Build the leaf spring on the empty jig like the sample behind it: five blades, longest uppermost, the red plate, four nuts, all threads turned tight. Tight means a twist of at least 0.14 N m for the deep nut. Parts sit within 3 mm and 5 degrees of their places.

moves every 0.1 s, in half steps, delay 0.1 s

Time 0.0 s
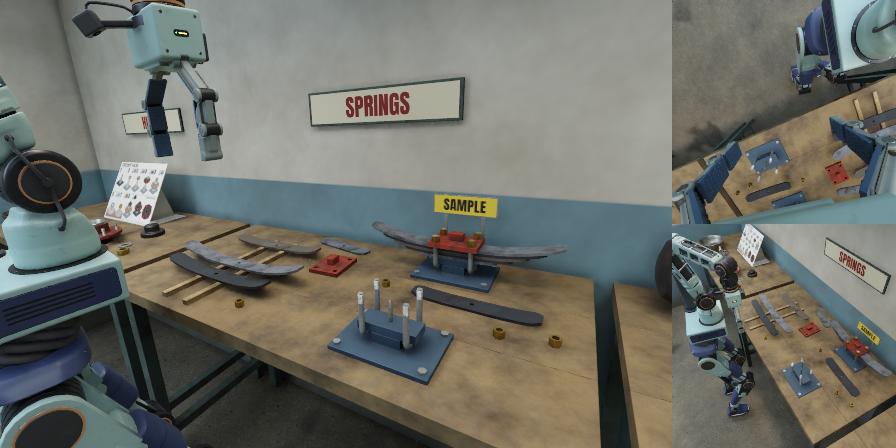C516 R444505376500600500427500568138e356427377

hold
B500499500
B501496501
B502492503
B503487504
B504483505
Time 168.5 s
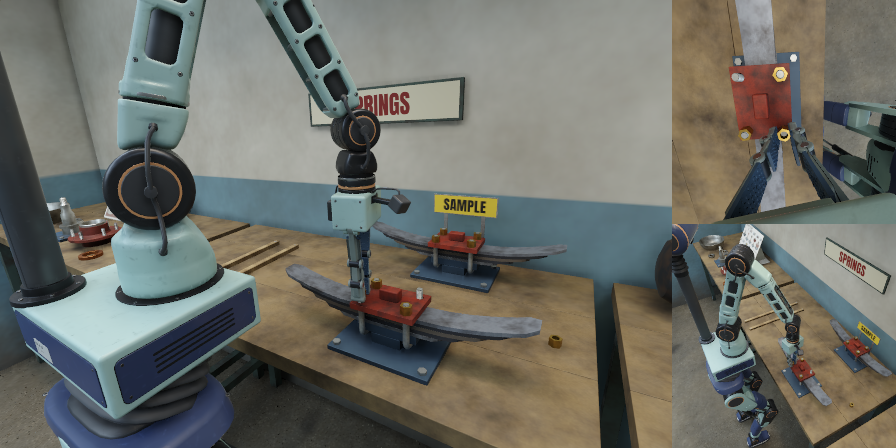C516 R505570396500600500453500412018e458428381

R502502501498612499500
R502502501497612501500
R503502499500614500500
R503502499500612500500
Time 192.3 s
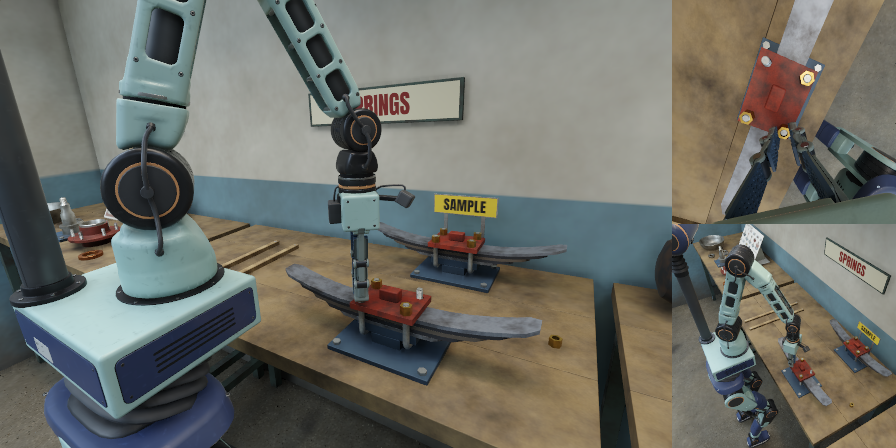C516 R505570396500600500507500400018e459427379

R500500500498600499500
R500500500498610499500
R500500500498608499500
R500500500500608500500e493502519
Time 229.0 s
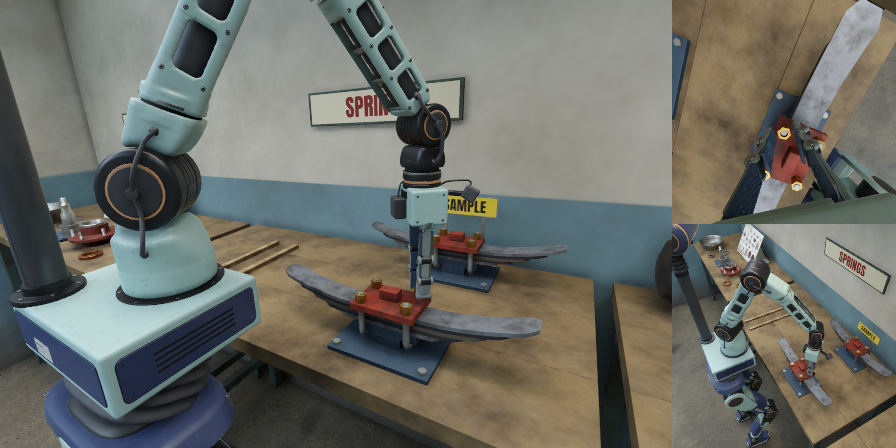C516 R533570397500600500508500400031e478435375

R500500500500500500470
hold
hold
hold
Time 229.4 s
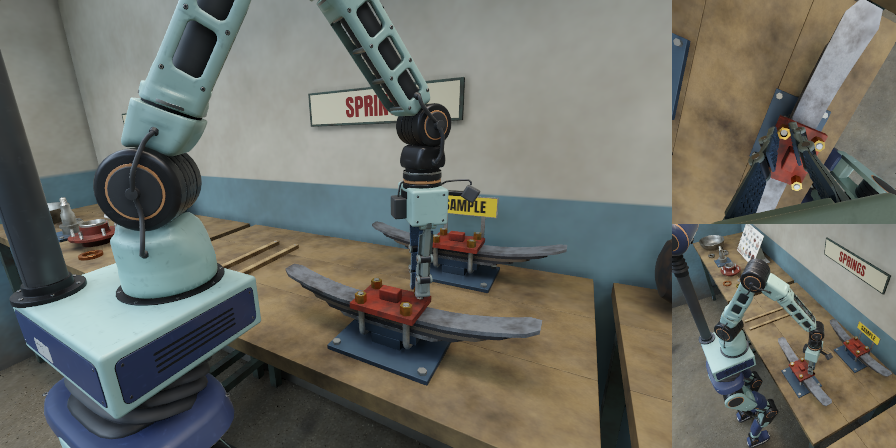C516 R533570397500600500508500400019e478435375

hold
hold
R499500502500508500500
R499500502500546500500
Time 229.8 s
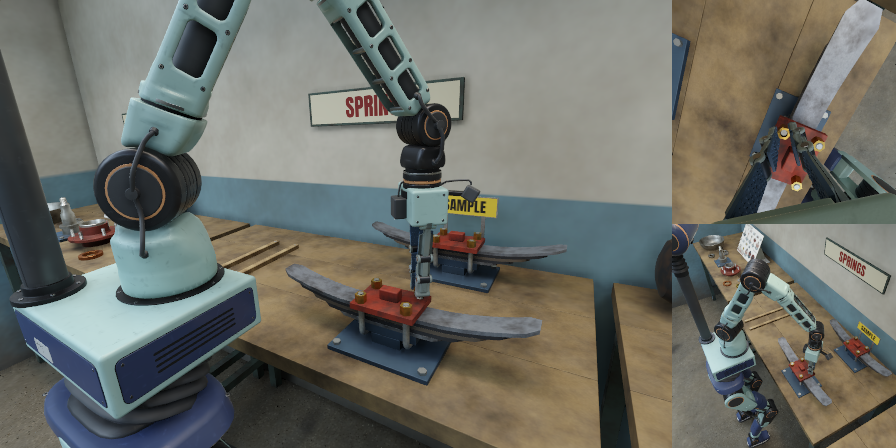C516 R533570397500600500508500400018e478435375

R500502500500588500500
R500502500500606500500
R499502502498608499500
R499502502497610501500
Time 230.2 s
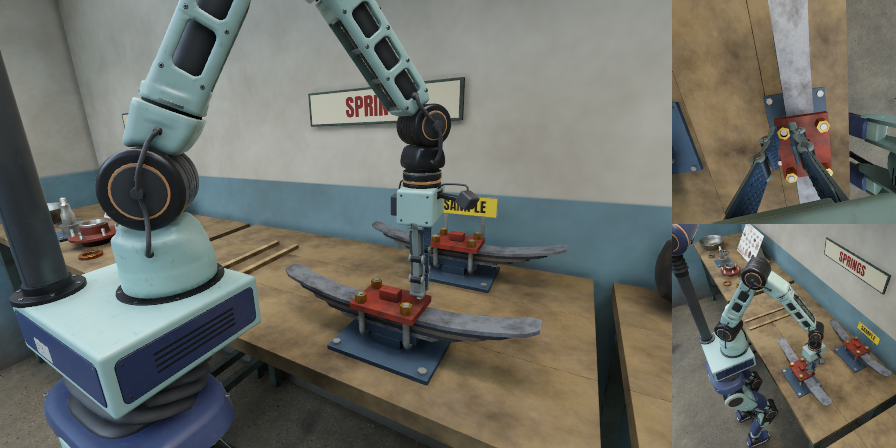C516 R533570397500600500445500416018e477435378

R499502502499610502500
R498502499500612500500
R497502501500610500500
R499502502499610502500
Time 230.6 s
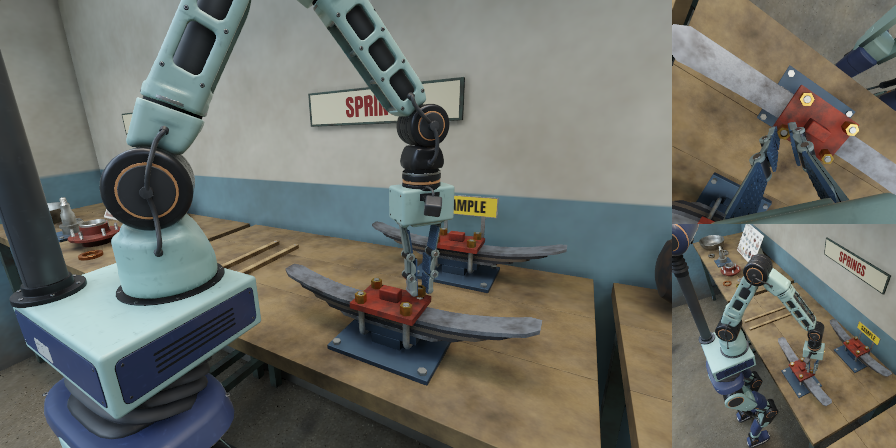C516 R533570397501600500403501474018e475435384

R499502502499608502500
R497502501499610502500
R497502501499612502500
R497502501499610502500
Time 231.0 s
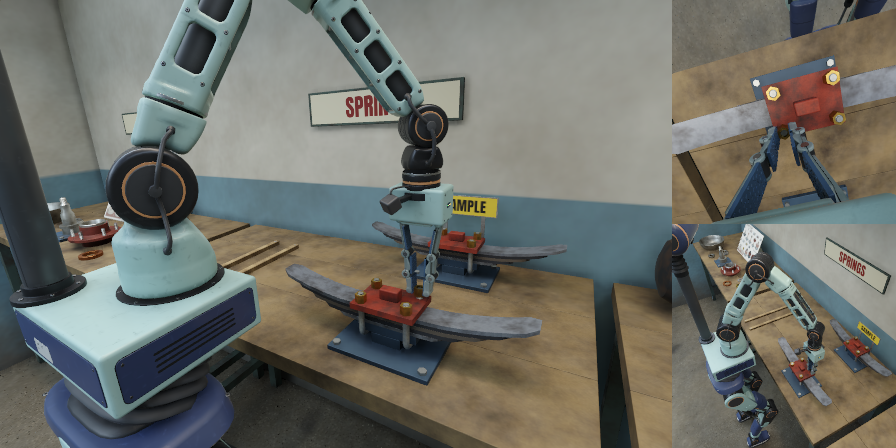C516 R533570397500600500423500563018e474435389

R497502501499610502500
R497502501499608502500
R497502501499608502500
R497502501499612502500
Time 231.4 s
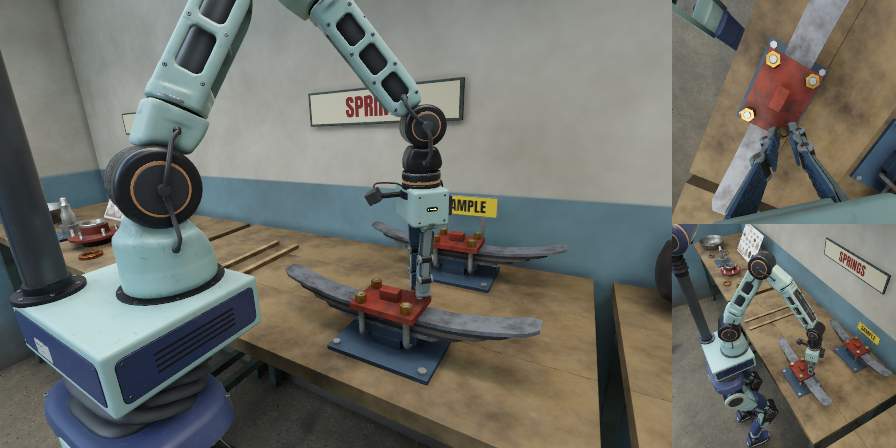C516 R533570397501600500495500600018e472436395

R497502501499610502500
R497502501499610502500e493514542
R497502501499608502500
R497502501499608502500
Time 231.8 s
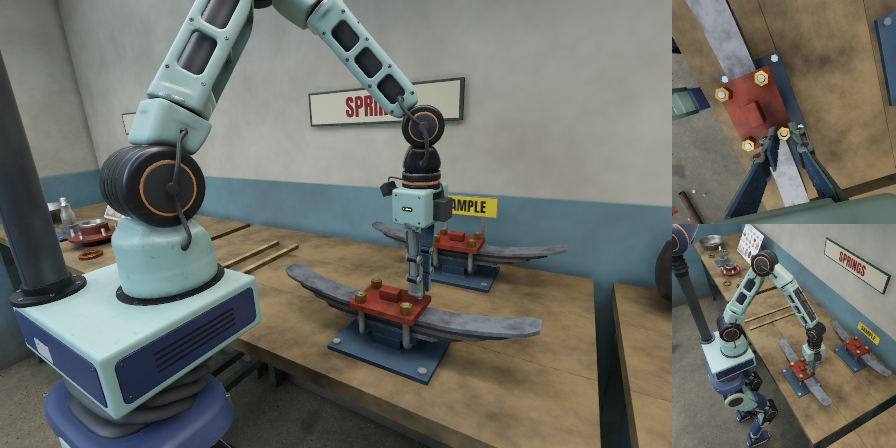C516 R533570397500600500571499571018e470438403

R497502501499610502500
R497502501499610502500
R499502502499608502500
R499502502499612502500
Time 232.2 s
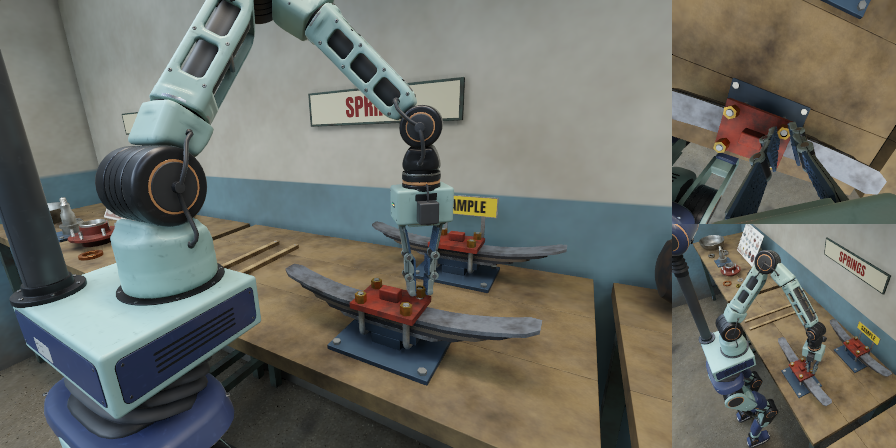C516 R533570397500600500600500495018e469441411

R499502502499610502500
R499502502499608502500
R499502502499610502500e490536550
R499502502499610502500
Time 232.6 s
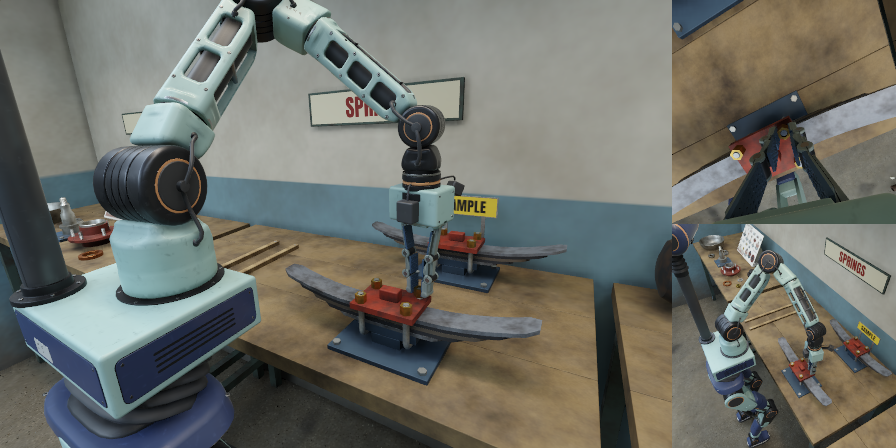C516 R533570397500600501563500422018e467447420

R499502502497602501500
R499500502500562500500
R499500502500522500500
hold
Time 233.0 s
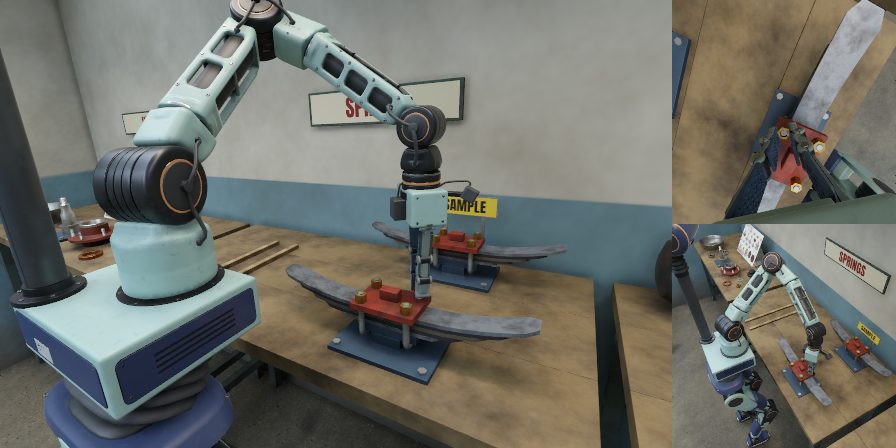C516 R533570397500600500508500400018e465453428

hold
R499500502500500500512
hold
hold
hold
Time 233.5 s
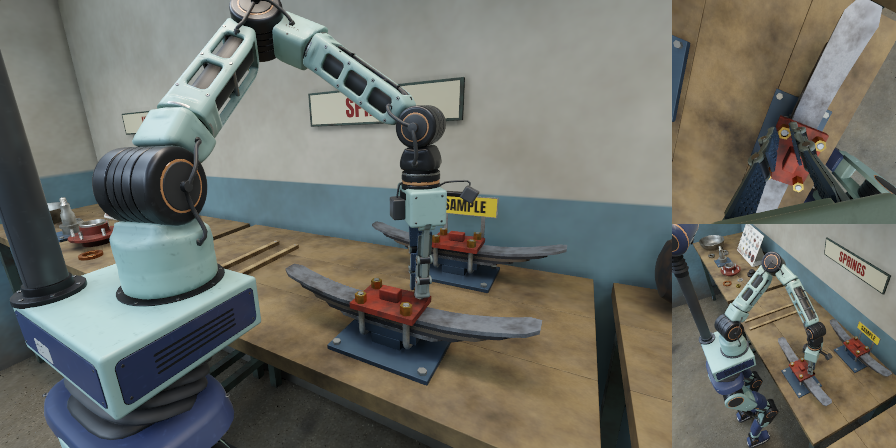C516 R533570398500600500507500400026e465453429

R501502498500490500500
R499502497500452500500
R499500497500412500500
R500498500500394500500
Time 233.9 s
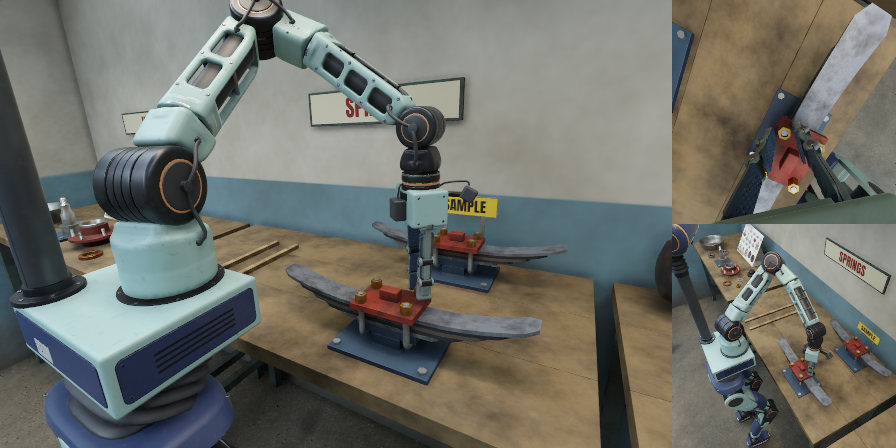C516 R532570397500600500523500403031e465452427

R500498500500390500500
R500500500500388500500
R500500500500390500500
R500500500499390502500
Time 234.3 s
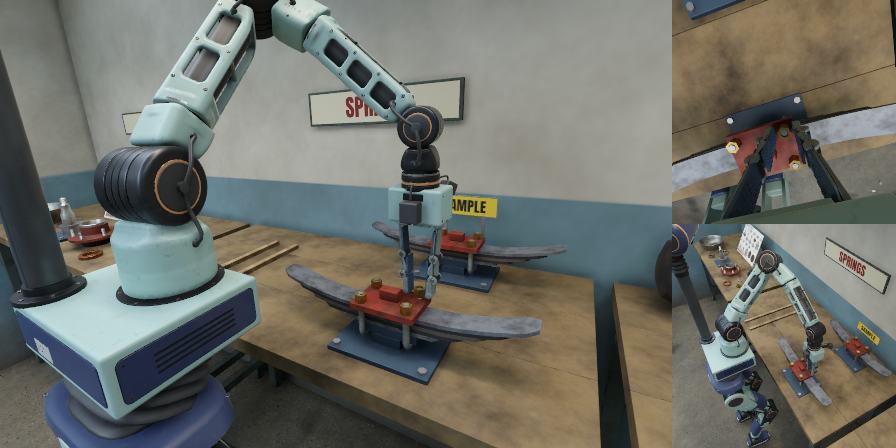C516 R533570397500600500587500451031e467445417

R500500500501390503500
R500500500502392501500e509484466
R500500500503390499500
R500500500500390500500
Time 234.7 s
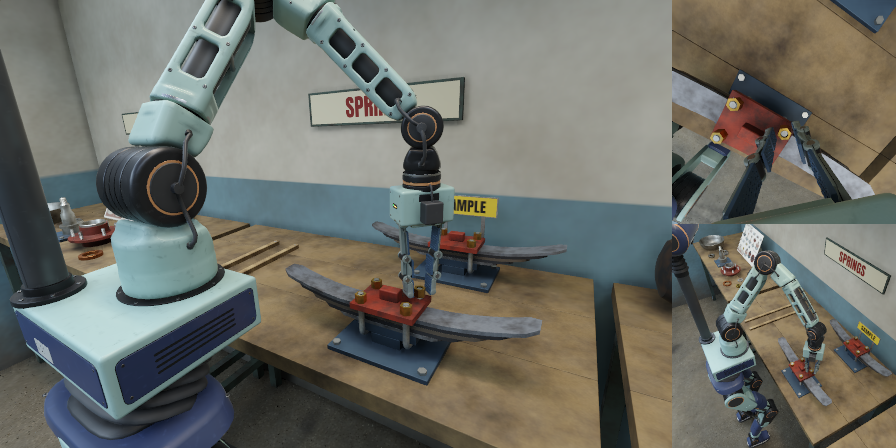C516 R533570397500600500595500532031e469441409

R501500498500390500500
R500498500502392501500
R500500500502392501500
R500500500500388500500
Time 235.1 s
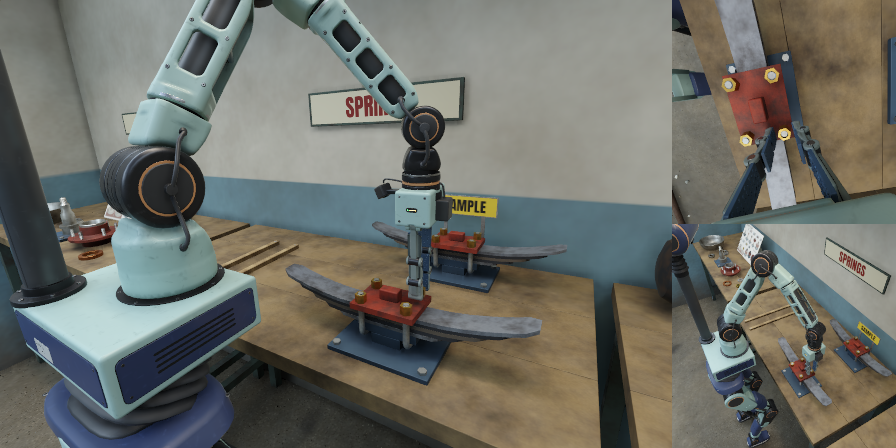C516 R533570397500600500541500591031e471438401

R500500500500390500500
R500500500502392501500
R500500500502392501500
R500500500500390500500
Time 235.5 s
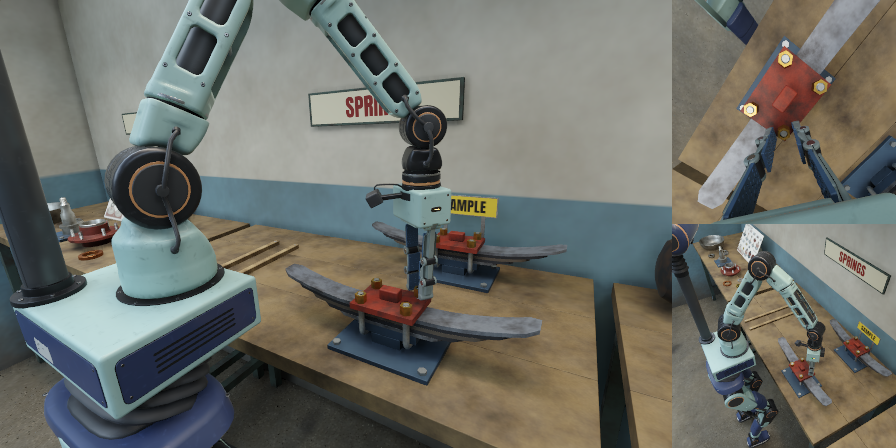C516 R533570397500600500459500591031e473436394

R500500500500390500500
R500500500502390501500
R500500500502392501500
R500500500501390498500
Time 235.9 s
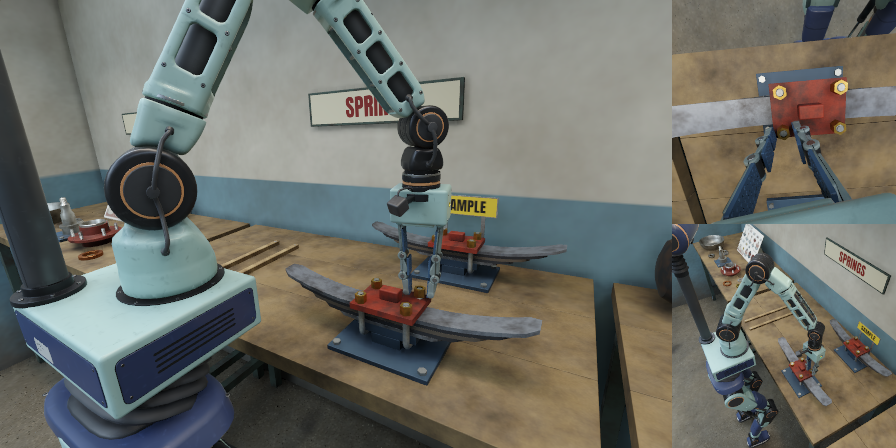C516 R533570397500600500405500530031e475435387

R500500500501388498500
R500500500502390501500
R500500500502392501500e507500481
R500500500500390500500
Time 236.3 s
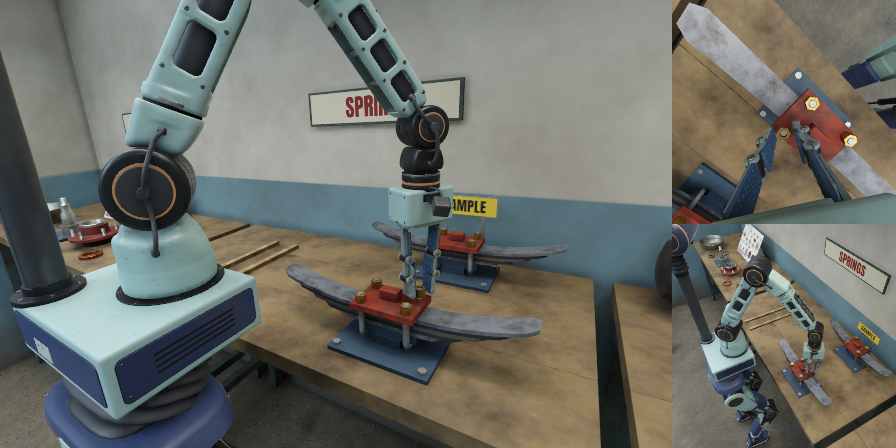C516 R533570397500600500414500449031e476435381

R500500500500390500500
R500500500502390501500
R500500500502398501500
R500500500501438498500
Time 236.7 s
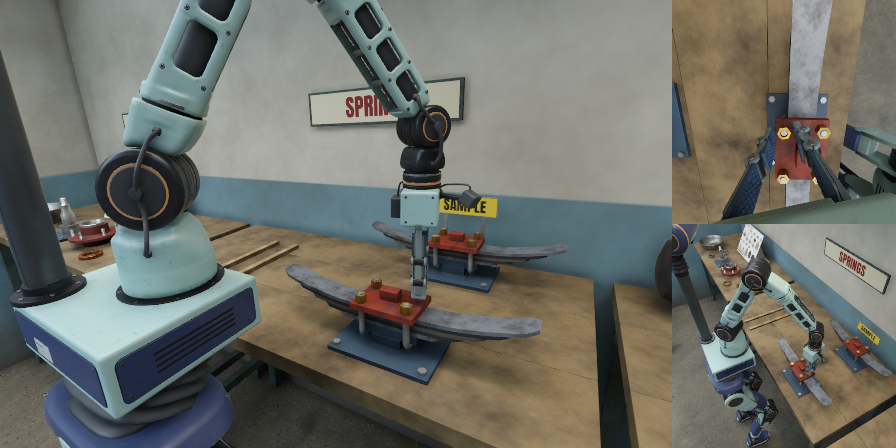C516 R533570397500600500481500402031e478435376

hold
R500500500500498500500
hold
R500500500500500500470
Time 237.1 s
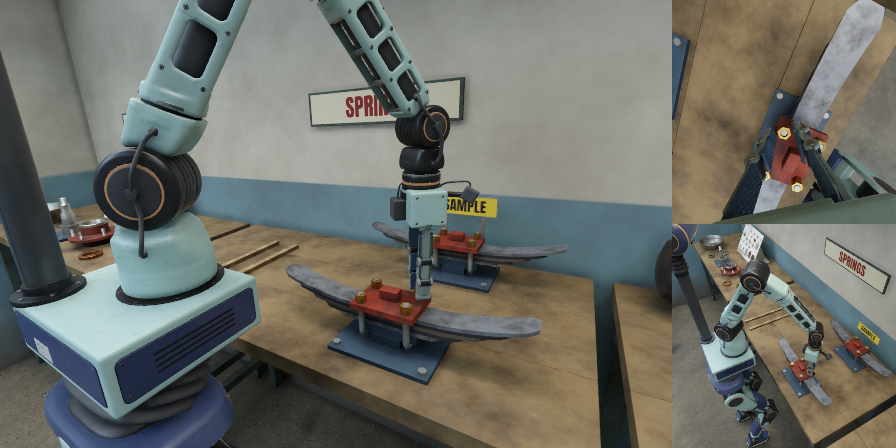C516 R533570397500600500508500400031e478435374

hold
hold
hold
hold
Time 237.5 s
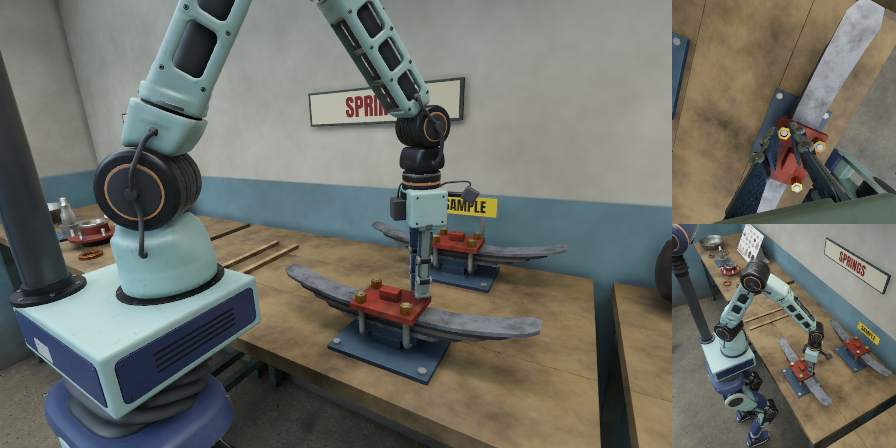C516 R533570397500600500509500400019e478435374

hold
R500500500500508500500
R500500500500548500500
R500500500500588500500
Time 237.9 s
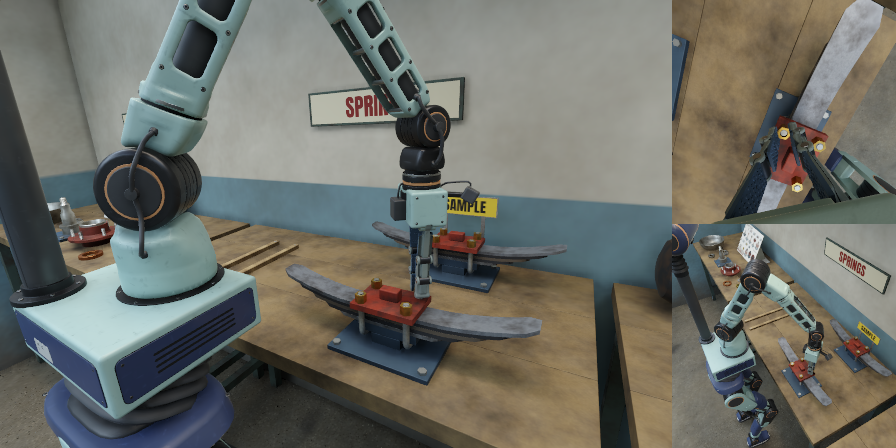C516 R533570397500600500506500400018e478435374

R500500500499606502500
R500500500499608502500
R500500500498610499500
R500500500498610499500
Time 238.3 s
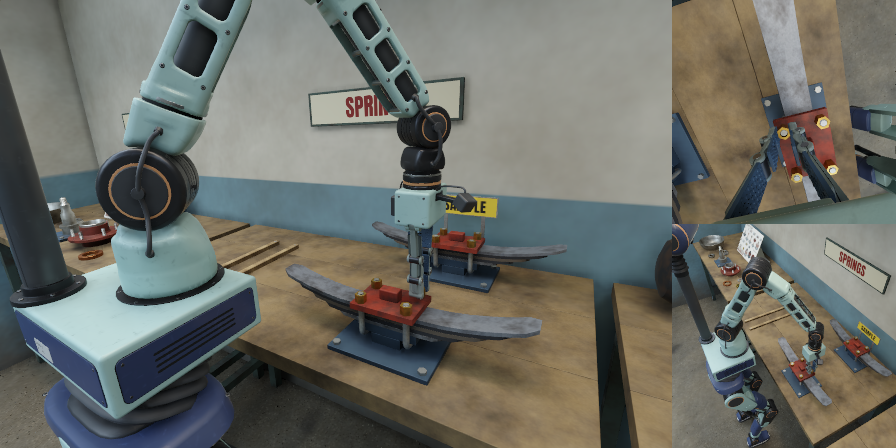C516 R533570397500600501437500423018e477435379

R500500500499608502500
R500500500499608502500
R498500499497610501500
R498500499497612501500
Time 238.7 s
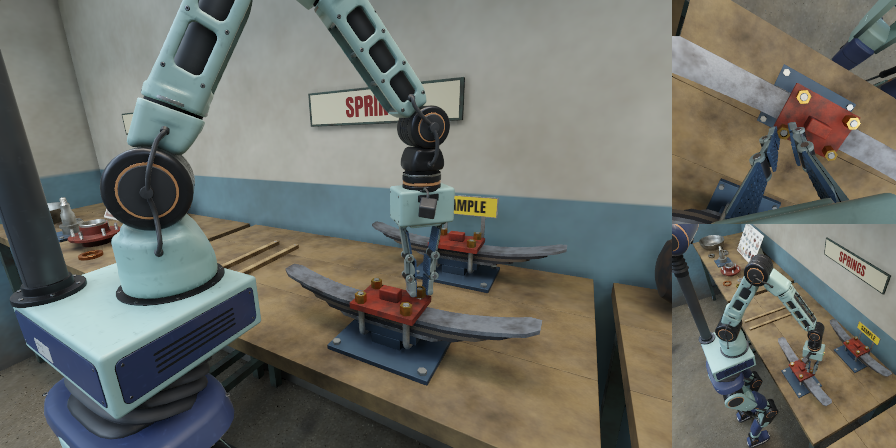C516 R533570397500600501400500494018e475435385

R498500499499612502500
R498500499499610502500
R498500499499610502500
R497500501499610502500
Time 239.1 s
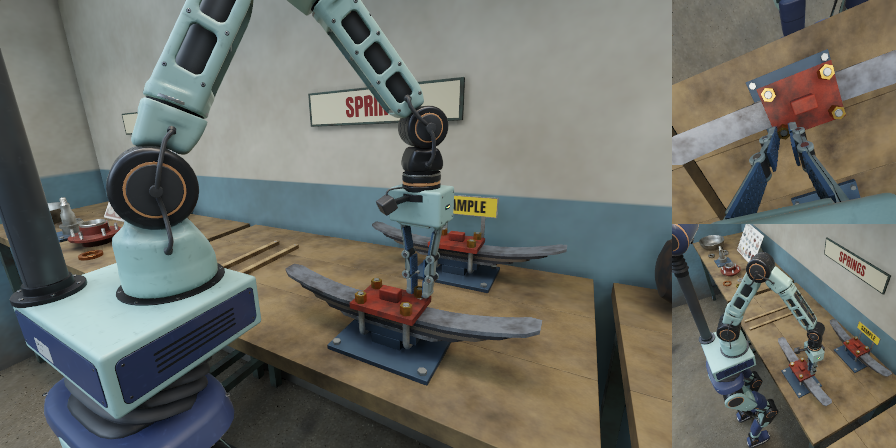C516 R533570397501600500429500571018e474436391

R497500501499610502500e490508539
R497500501499610502500
R497500501499610502500
R497500501499608502500
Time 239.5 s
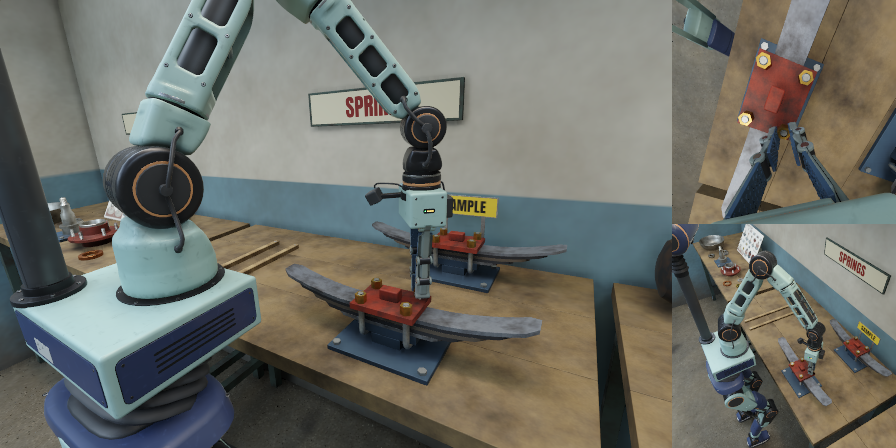C516 R533570397500600500506500600018e472437398

R497500501499608502500
R497500501499608502500
R497500501499610502500
R497500501497608501500
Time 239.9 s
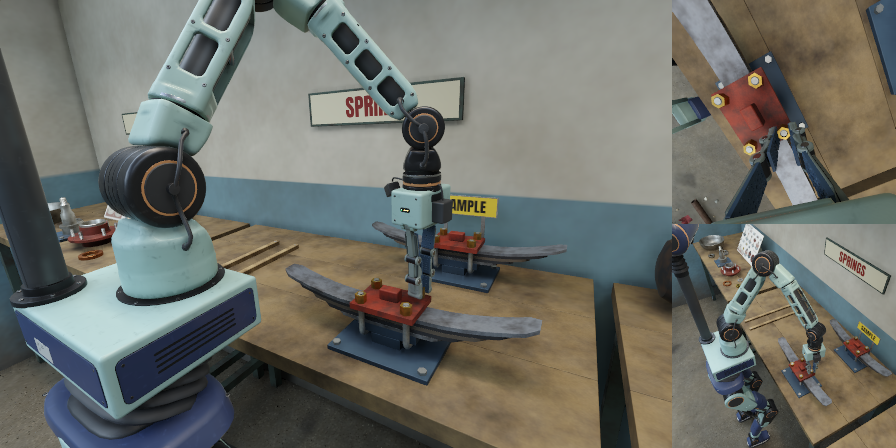C516 R533570397500600500578500562018e470439405

R497500501497608501500
R499500502499610502500
R499500502500608500500
R499500502500608500500e489528549
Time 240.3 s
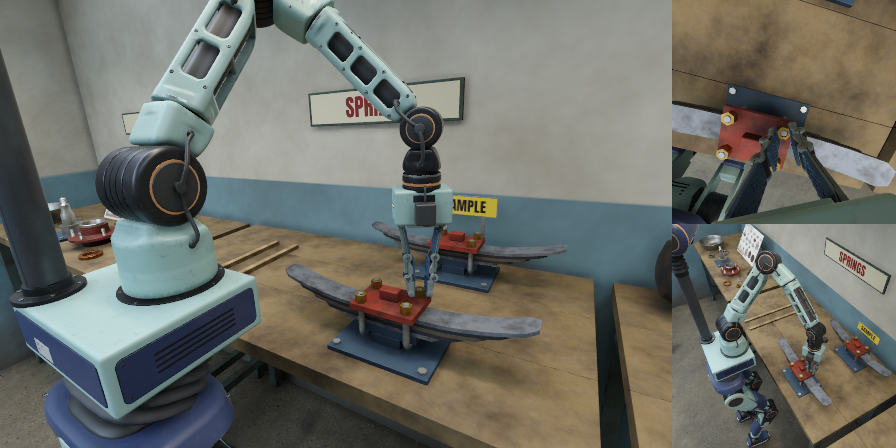C516 R533570397500600500599500484018e468443414

R499500502499612502500
R499500502497610501500
R499500502498610499500
R499500502498602499500
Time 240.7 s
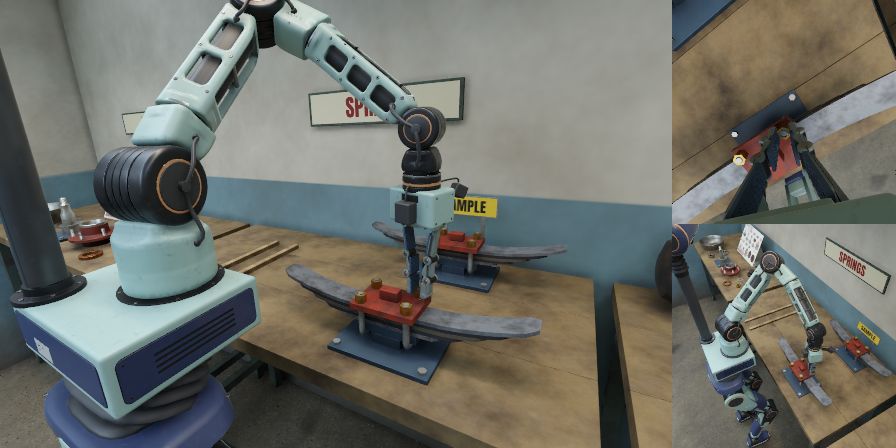C516 R533571397500600500554500416018e466450424

R499500502500564500500
R500500500500522500500
hold
hold
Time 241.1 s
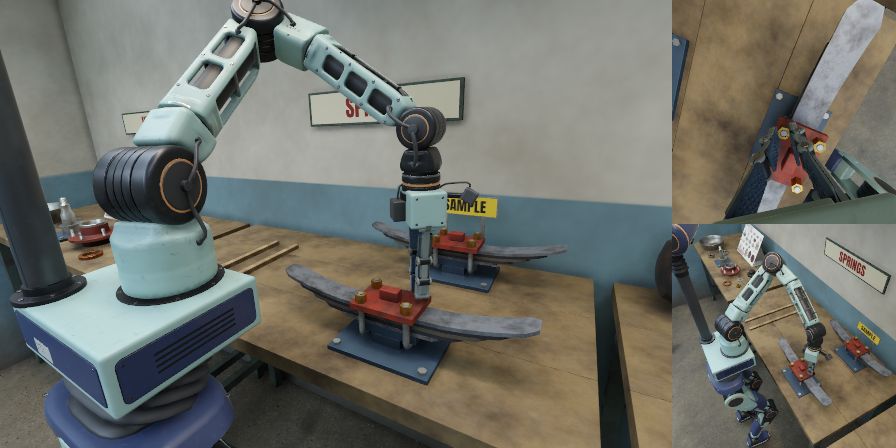C516 R533571397500600500508500400018e465454429

R500500500500500500512
hold
hold
R500500500
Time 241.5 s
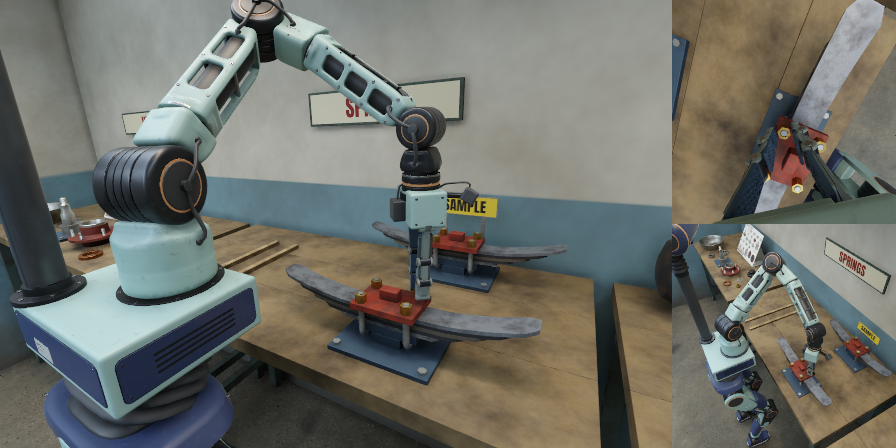C516 R533571397500600500508500400031e465454429

R500500500500474500500
R500500500500430500500
R500500500500400500500
R500500500500392500500
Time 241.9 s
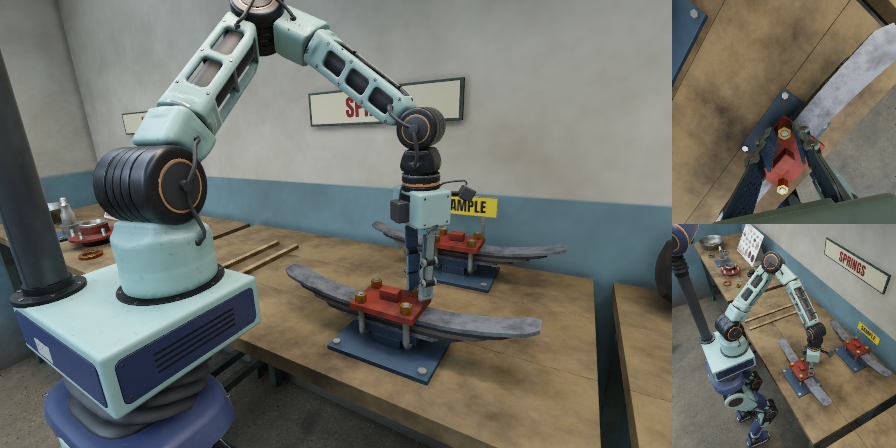C516 R533571397500600500542500409031e466451426

R501498498500390500500
R501498498500392500500
R500500500500388500500
R497500501500390500500
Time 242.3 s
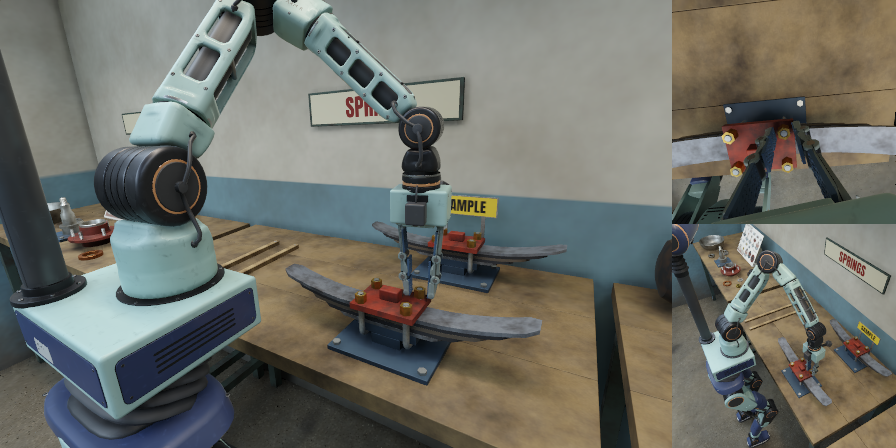C516 R533571397500600500595500470031e468445417

R500500500502390501500
R500500500502392501500
R500500500500392500500
R500500500500390500500e506488471
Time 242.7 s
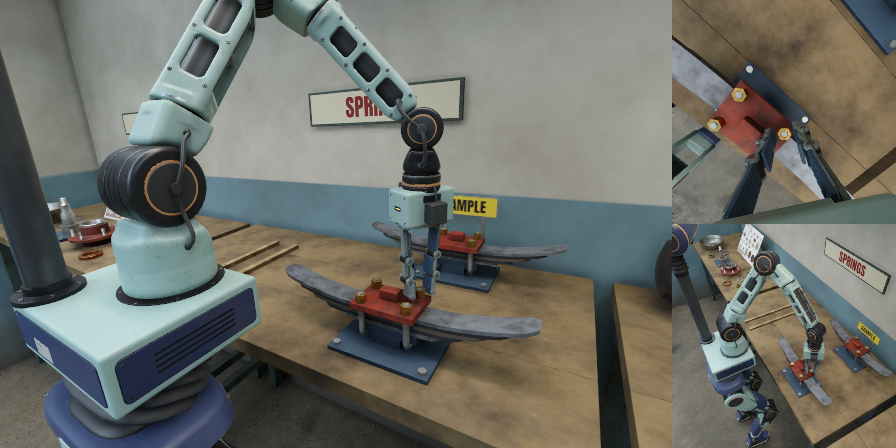C516 R533571397500600500586500551031e470440407

R500500500500390500500
R500500500500390500500
R498500499502390501500
R500500500502390501500
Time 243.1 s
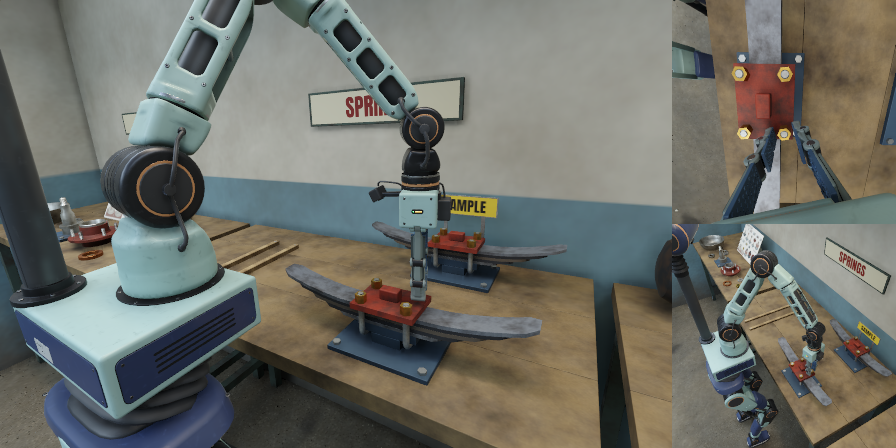C516 R533571397500600500520500598031e471438400

R502500501500392500500
R500498500500392500500
R500498500500392500500
R500500500502390501500
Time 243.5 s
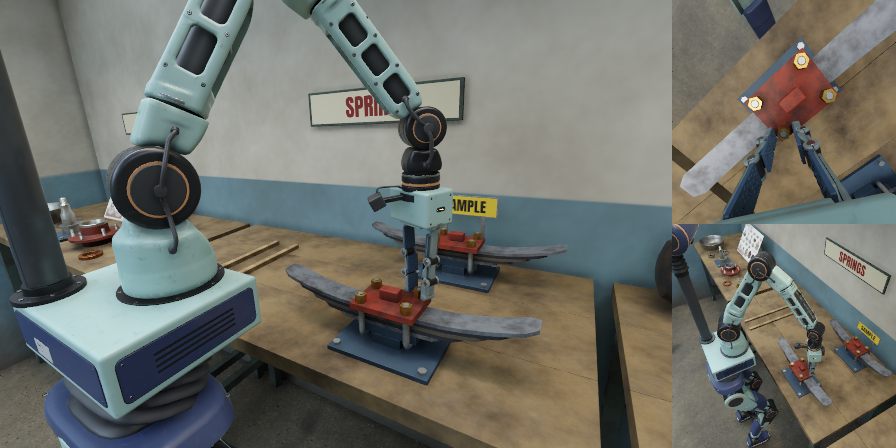C516 R533570397500600500440500580031e473436393

R500500500502392501500
R500500500500390500500
R500500500500388500500
R500500500502392501500
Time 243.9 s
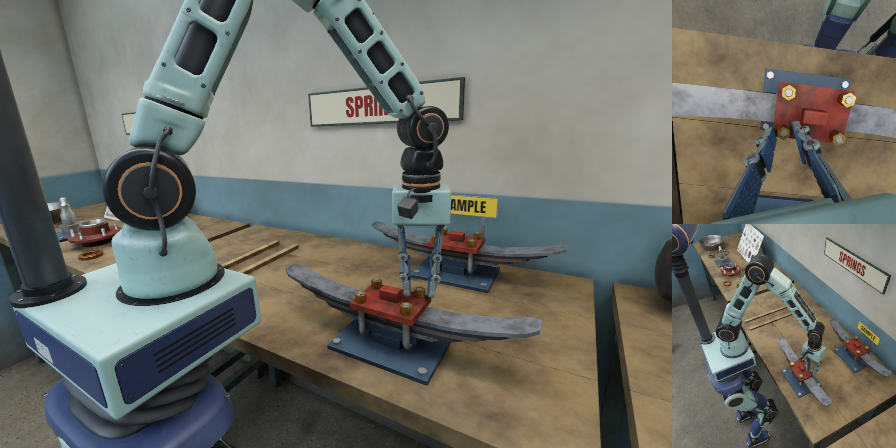C516 R533570397500600500401500510031e475435387

R500500500502390501500
R500500500500388500500
R500500500501388498500e505500480
R500500500503392499500
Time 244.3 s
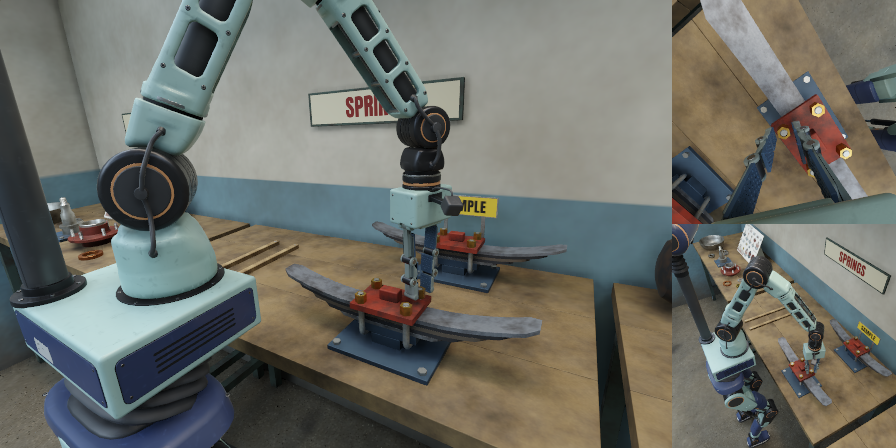C516 R533570397500600500427500432031e477435381

R498500499502392501500
R500500500500390500500
R500500500500416500500
R500500500500462500500
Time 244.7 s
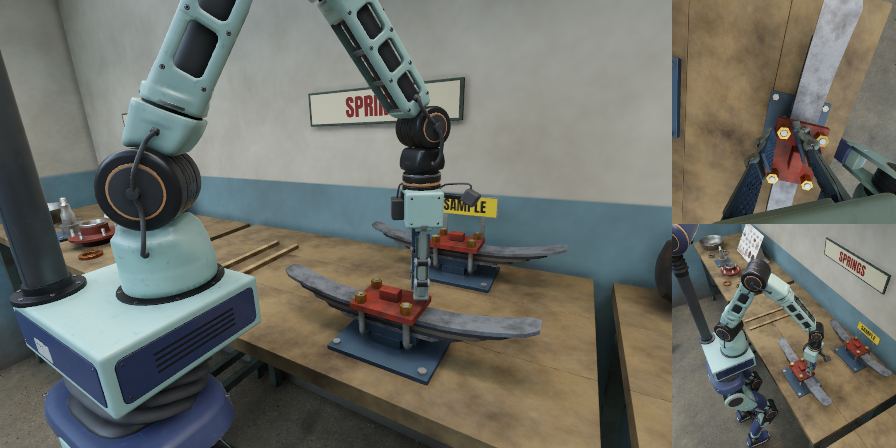C516 R533570397500600500491500400031e478435375

hold
hold
R500500500500500500470
hold
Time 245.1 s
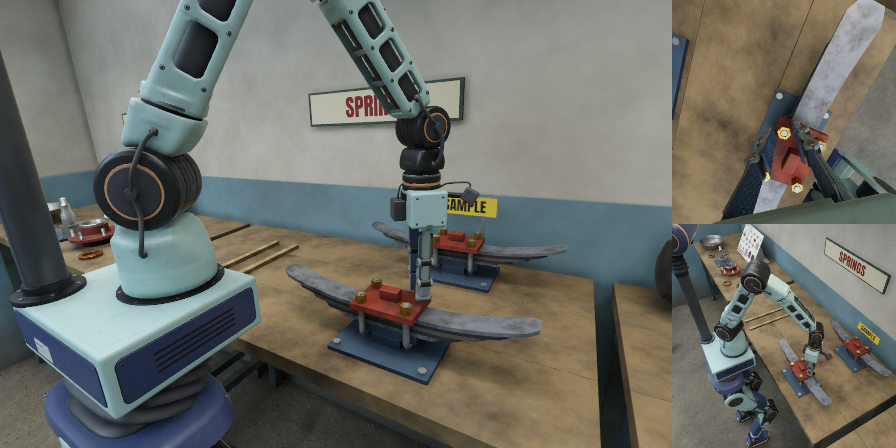C516 R533570397500600500508500400031e479436374

hold
hold
hold
hold
